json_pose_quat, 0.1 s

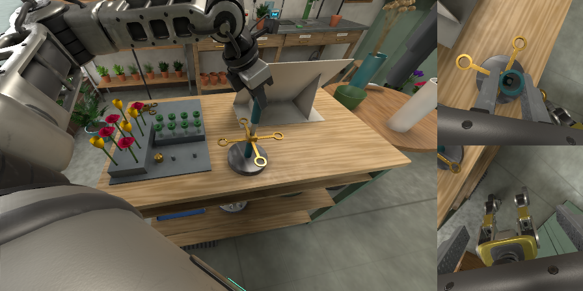R 327 -96 422, 0 0 -100, 0 -100 0, 110. L 477 128 258, 39 -31 -87, -62 -79 0, 26. Base. Head 30 48. Camera 108 39 485, 58 33 -74, 50 -87 0
{"right": {"position": [0.327, -0.096, 0.422], "rotation": [0.001, -1.000, 0.000, 0.000], "gripper": 0.110}, "left": {"position": [0.477, 0.128, 0.258], "rotation": [0.085, 0.912, -0.316, 0.245], "gripper": 0.026}, "base": [0.000, 0.000, 0.000], "head": [0.523, 0.838]}

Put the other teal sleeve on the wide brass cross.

{"left": {"position": [0.477, 0.128, 0.223], "gripper": 0.000}}
